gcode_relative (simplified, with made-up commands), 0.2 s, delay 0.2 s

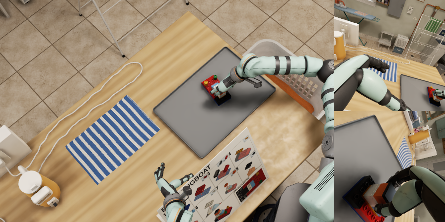R 530 -407 74, 27 -20 -94, 61 80 0, 41, tips 13 14 105, 18 67 105, 3 69 105. L 547 43 362, -15 -84 -53, -98 6 19, 81, tips 13 10 103, 18 -89 104, 3 -90 105. Base. Camera 355 363 1701, 20 -35 -92, -94 -34 -8

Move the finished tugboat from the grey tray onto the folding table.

T1 G91 G1 X1.2 Y-1.4 Z-5.9 A-0.2 B0.2 C0.0 S44.4
